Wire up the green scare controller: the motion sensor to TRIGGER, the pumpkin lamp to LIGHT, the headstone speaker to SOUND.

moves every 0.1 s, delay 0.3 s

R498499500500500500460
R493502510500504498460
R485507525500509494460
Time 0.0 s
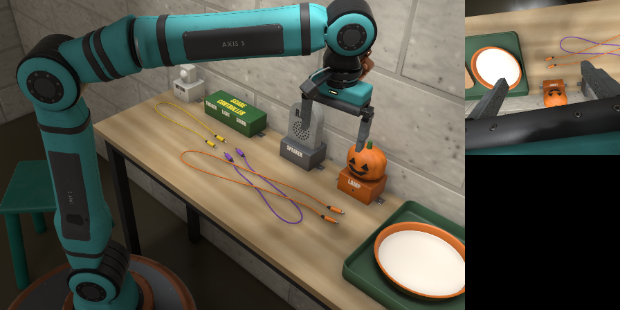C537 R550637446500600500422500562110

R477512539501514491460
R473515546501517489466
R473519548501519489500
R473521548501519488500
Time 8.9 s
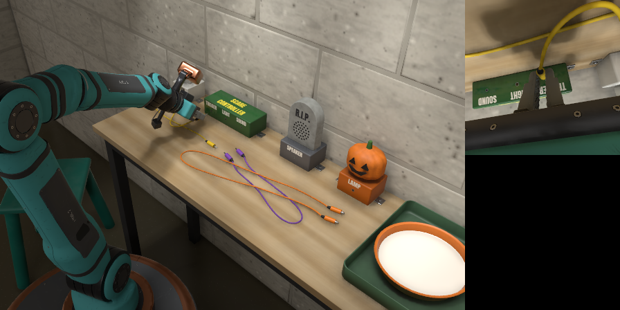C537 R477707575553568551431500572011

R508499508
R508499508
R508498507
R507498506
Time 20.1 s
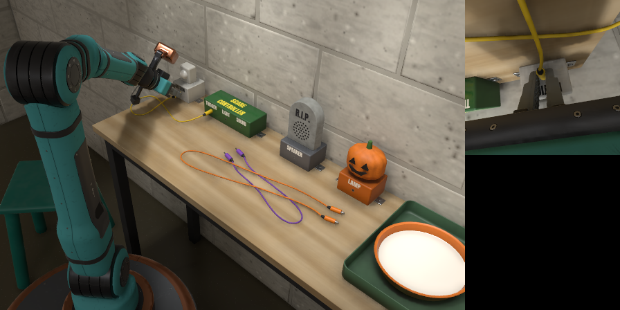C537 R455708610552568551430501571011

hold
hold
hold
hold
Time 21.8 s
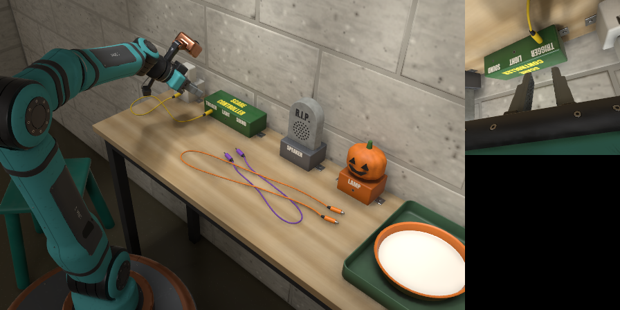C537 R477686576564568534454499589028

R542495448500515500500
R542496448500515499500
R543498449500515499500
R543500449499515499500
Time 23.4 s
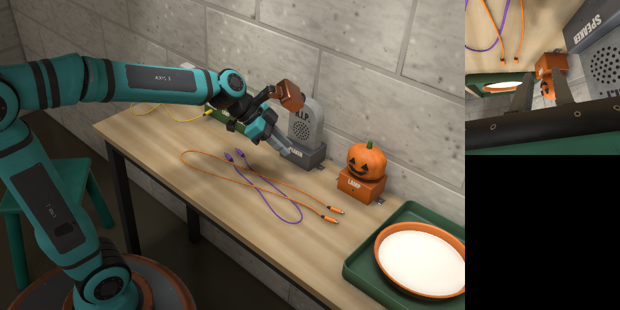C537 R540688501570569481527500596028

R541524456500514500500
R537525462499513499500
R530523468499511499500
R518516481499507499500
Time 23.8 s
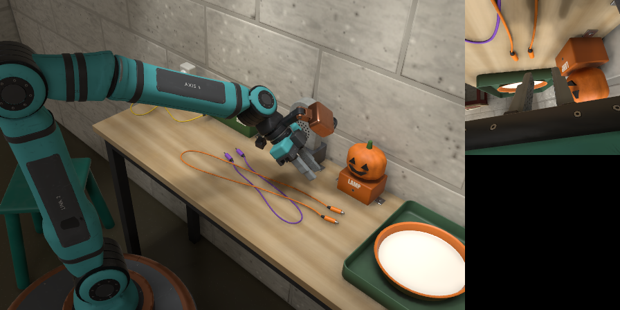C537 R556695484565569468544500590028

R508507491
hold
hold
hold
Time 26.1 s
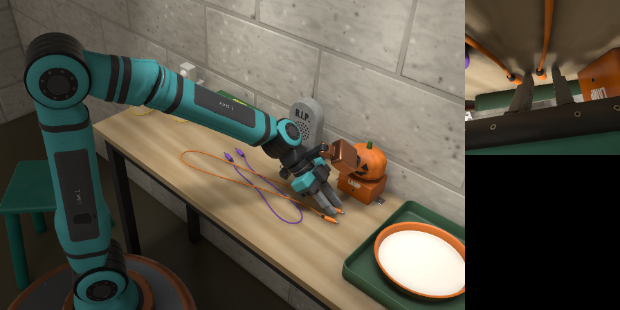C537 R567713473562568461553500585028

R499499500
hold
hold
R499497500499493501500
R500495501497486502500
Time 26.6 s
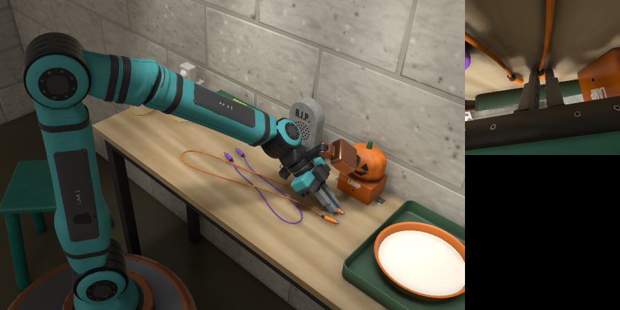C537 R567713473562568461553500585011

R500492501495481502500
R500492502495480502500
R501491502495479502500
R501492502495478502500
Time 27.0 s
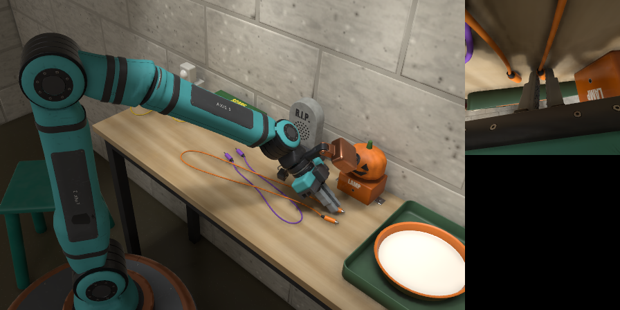C537 R567712473565568466544504590011

R502493503496478501500
R502493503496478500500
R502494503496479500500
R502495503496480500500
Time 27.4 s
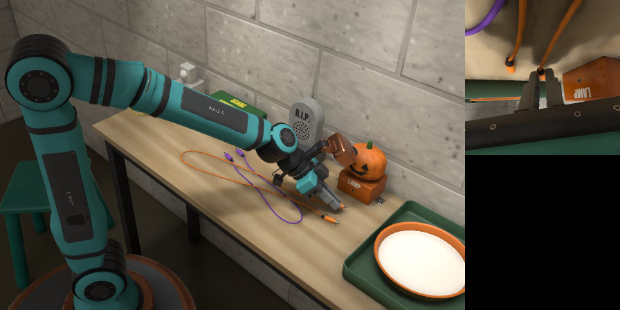C537 R568710474570568480517511598011

R502496503497482500500
R502496503497484500500
R502496503497486499500
R502497503497487499500
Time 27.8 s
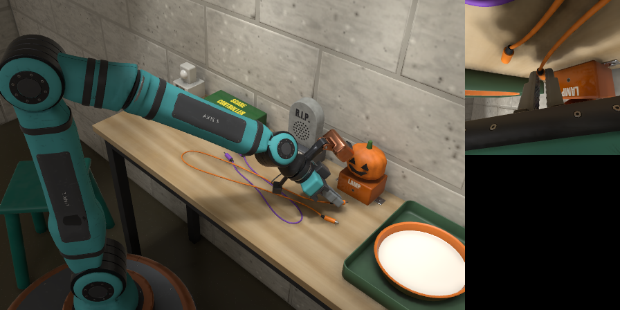C537 R569708475573568496491516598011

R502498503497487499500
R502498503498487499500
R502498503498487498500
R501499503498487498500
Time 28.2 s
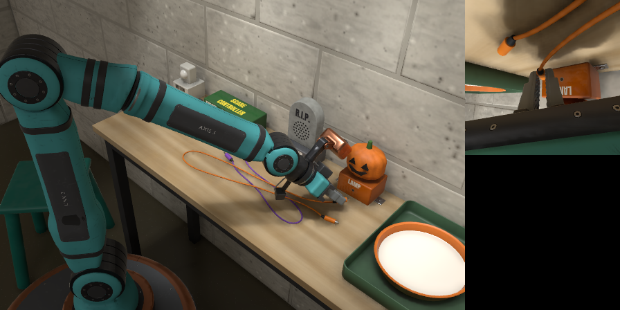C537 R570707476573568506473520594011

R501499503497486498500
R502499504497485498500
R503499504496482497500
R503500505496481496500
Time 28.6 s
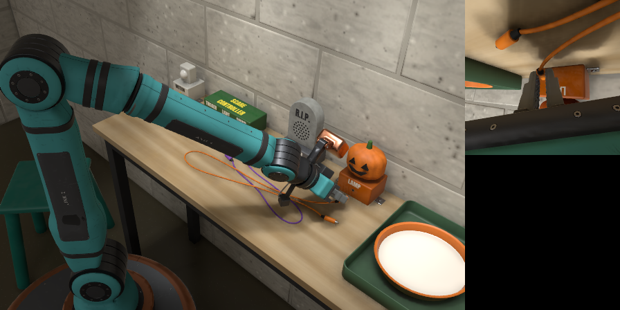C537 R571707477573567517458523588011

R502500504496481496500
R502499504497485496500
R501499502498491498500
hold
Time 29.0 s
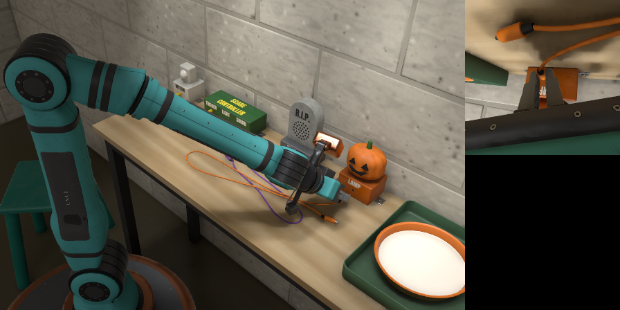C537 R573708479570565530441529575011

hold
hold
hold
R501498503
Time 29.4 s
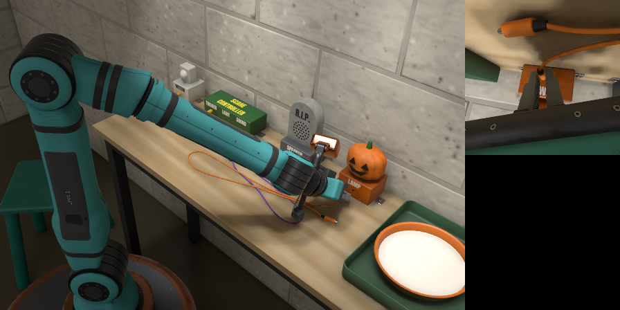C537 R573708480568564536434532568011

R504498506
R506498509
R507498509
R507498508
R507498507
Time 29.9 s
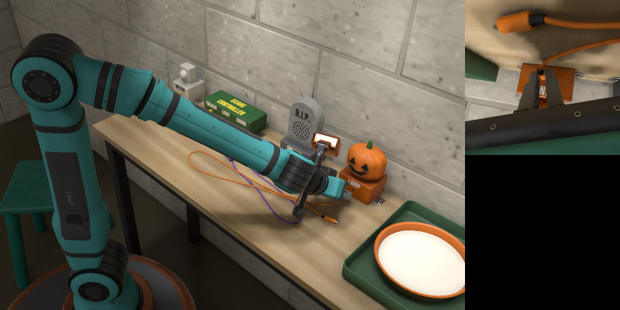C537 R575708481568564535434533568011

R507498507
R507498508
hold
R504498504
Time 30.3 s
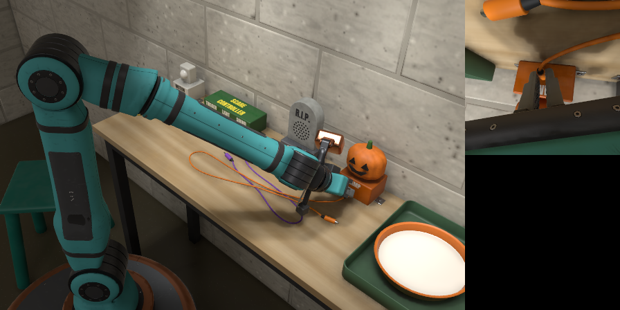C537 R577708483567565535434532568011

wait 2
R501498501
R498498499
R497498498
hold
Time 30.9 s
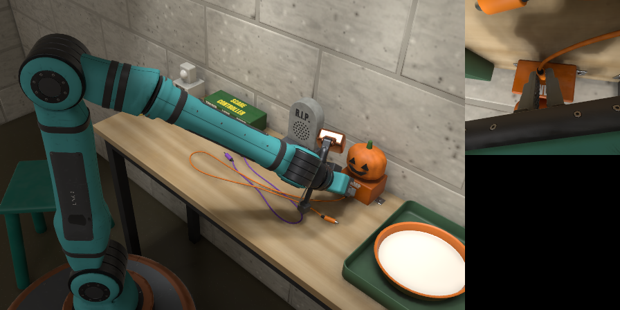C537 R578708484567565535434532568011

hold
R498498499500500500517
hold
hold
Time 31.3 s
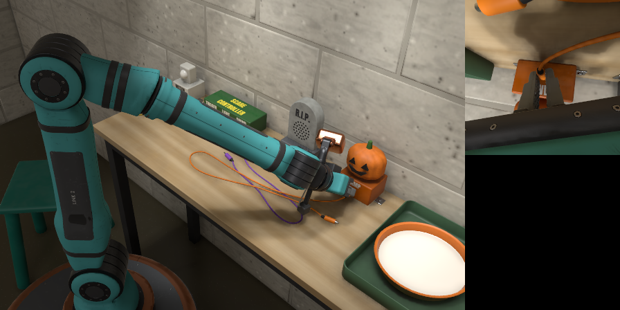C537 R578708484568564535434533568011

hold
R499499500
hold
hold
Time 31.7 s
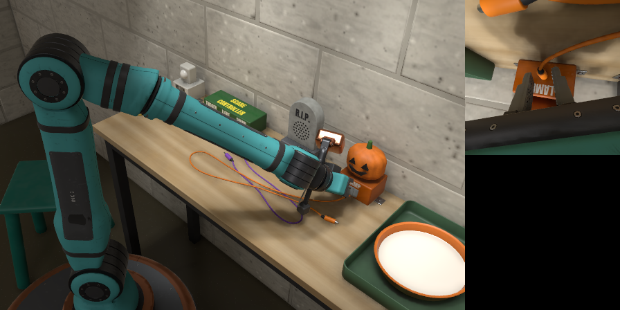C537 R577708484568564535434533568028

R497494499502506500500
R495490498504513500500
R492487497505518500500
R491487496505519500500
R491490495504518501500
R492492494504515500500
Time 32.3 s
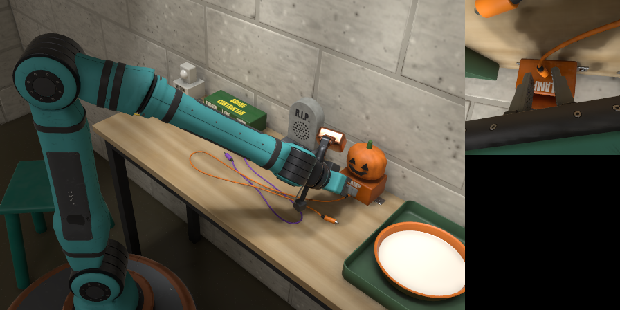C537 R576706483571564530441530575028

R493494495503513500500
R494495494503512500500
R494495494503512500500
R494495494503511500500
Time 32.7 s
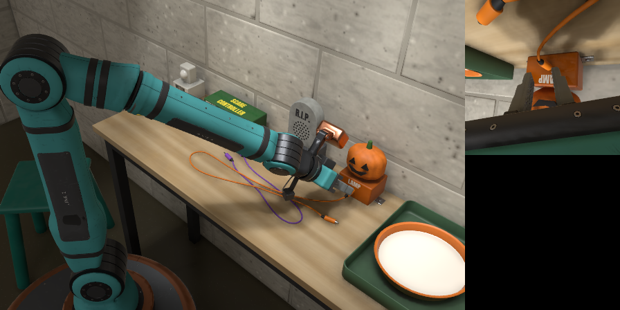C537 R574703482576563518459525588028

R493496494503511500500
R493497493503512500500
R493497492504513500500
R493497492504513500500
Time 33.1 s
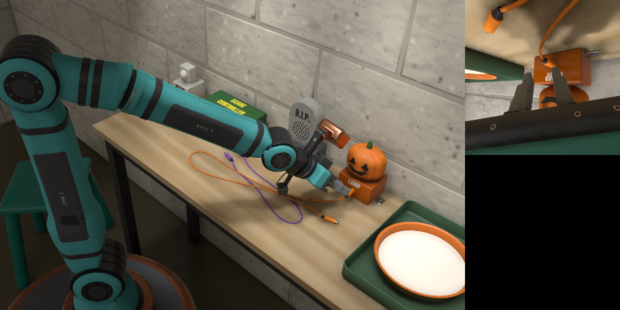C537 R572701480577563509472522594028

R492498490504516501500
R491498488505519501500
R490498486506521500500
R489499486506522500500
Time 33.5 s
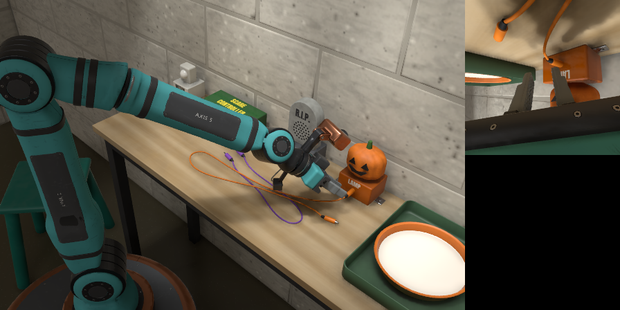C537 R569701477578563499488517598028

R488500486506522500500
R489501487506522501500
R489502487505522501500
R489503488505521501500
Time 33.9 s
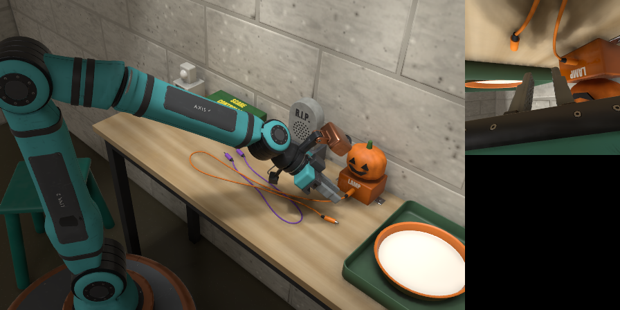C537 R566701472575564483514510599028

R489503488505519501500
R490503490504517501500
R494502494502511500500
R497500498501505500500
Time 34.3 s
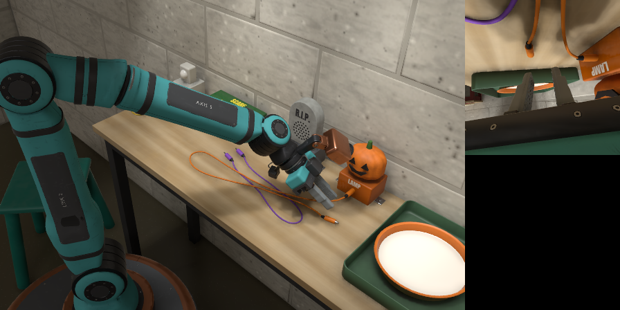C537 R562702467567567468541503591028

hold
hold
hold
R502508498
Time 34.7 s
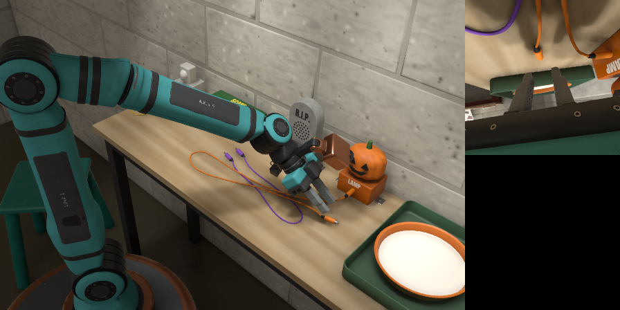C537 R560703465563568462552500585028

R504517496500501500500
R505522496
R503518497500501500500
R500513498
R499508499
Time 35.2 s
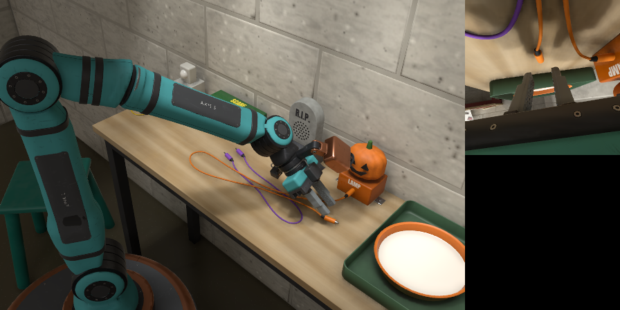C537 R561706465562568462552500585028

R499503500
R499501500
hold
R499499500500500500472
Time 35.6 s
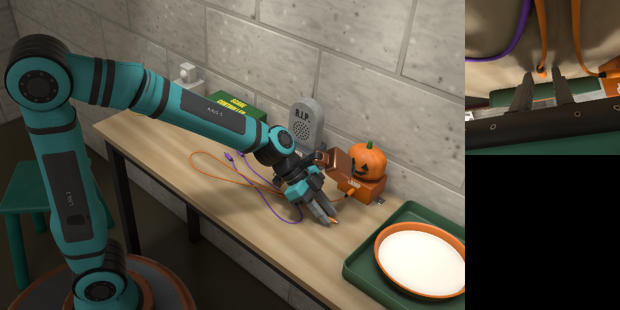C537 R562712464562568461553500585028

hold
hold
hold
hold
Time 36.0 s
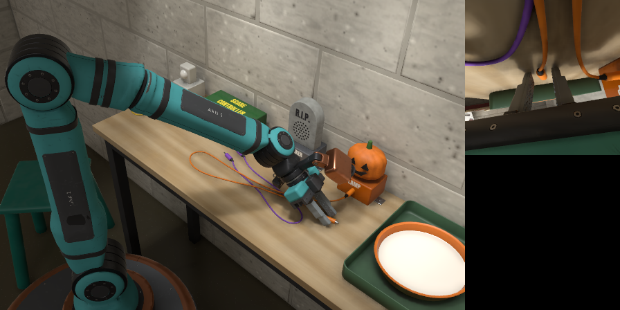C537 R562713464562568461553500585023

hold
R487489503500496500500
R473479507500492500500
R458472514500487499500
R452475520500485500500
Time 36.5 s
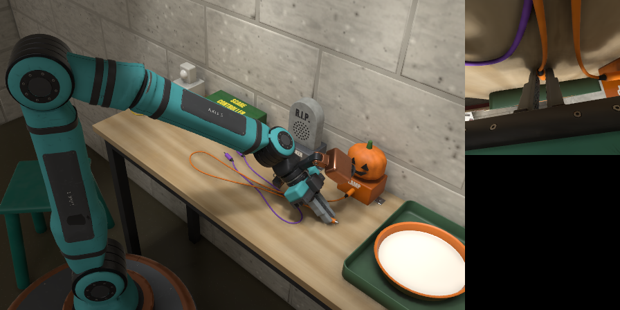C537 R562713464562568461553500585011

R449480525500484500500
R448485528501484500500
R448488531501484500500
R449490534501483500500
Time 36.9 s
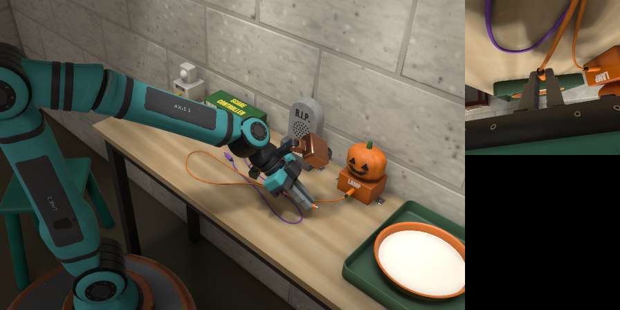C537 R547704470568568471538501592011

R449493536501483501500
R450495537501483501500
R451497539501483501500
R452498541500483501500
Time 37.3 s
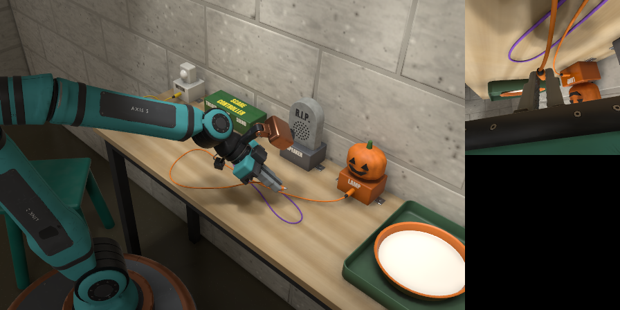C537 R528700482573567486518501598011

R453499543500483501500
R454501544501483501500
R456502546501483501500
R458503549501483501500
